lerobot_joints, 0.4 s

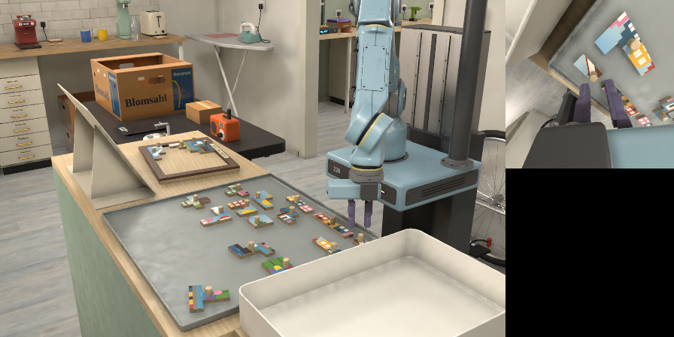R joints -40 40 4 101 -13 39 -23, 453 374 920, 5 8 -100, 85 -53 0, 21. Torso joints 541. Base. Camera 1134 1109 1417, -46 -81 -36, -86 50 -2
{"j1.pos": -40.0, "j2.pos": 40.2, "j3.pos": 4.5, "j4.pos": 100.8, "j5.pos": -13.0, "j6.pos": 39.2, "j7.pos": -22.6, "grip.pos": 29, "t1.pos": 541.2, "forward.pos": 0.0, "left.pos": 0.0, "turn_left.pos": 0.0}

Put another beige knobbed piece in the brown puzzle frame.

{"j1.pos": -40.0, "j2.pos": 41.1, "j3.pos": 4.7, "j4.pos": 100.9, "j5.pos": -12.9, "j6.pos": 37.7, "j7.pos": -22.5, "grip.pos": 29, "t1.pos": 541.1, "forward.pos": 0.0, "left.pos": -0.2, "turn_left.pos": 0.0}
